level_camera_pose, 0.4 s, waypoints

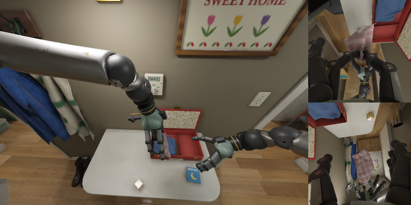R 213 507 234, -82 58 5, -9 -4 -99, 125, tips 0 -71 146, 23 72 147, 0 71 147, -23 71 147. L 29 384 246, 33 94 -8, 23 0 97, 1, tips 0 13 144, 23 -78 145, 0 -6 144, -23 -89 140. Base. Camera 824, 0 64 77, 100 0 0
R553627309418558505491496401125t500500500i500500500m500500500r500500500 L507596311533594492523500597001t500500500i500500500m500500500r500500500 B500500500

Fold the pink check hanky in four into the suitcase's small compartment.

R550630309410543506492497400114t500504499i500493500m500493500r500493500 L506595313531594486541500591000t500490496m500513494
